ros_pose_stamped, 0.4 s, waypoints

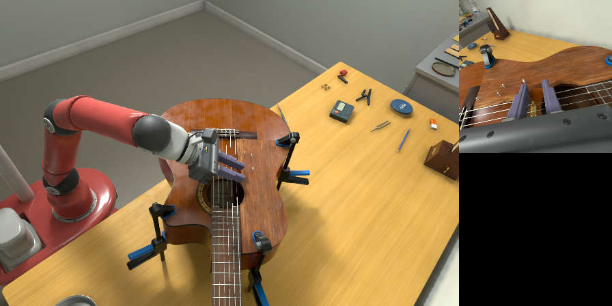R 330 -573 261, 61 -62 -50, -71 -70 0, 25. Camera -42 -838 853, 51 41 -76, 70 -71 9
pose: {position: {x: 0.3301, y: -0.5726, z: 0.2606}, orientation: {x: 0.800, y: -0.334, z: 0.460, w: 0.193}}
gripper: {position: 0.0249}

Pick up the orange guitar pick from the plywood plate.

pose: {position: {x: 0.3330, y: -0.5754, z: 0.2586}, orientation: {x: 0.798, y: -0.335, z: 0.463, w: 0.192}}
gripper: {position: 0.0235}
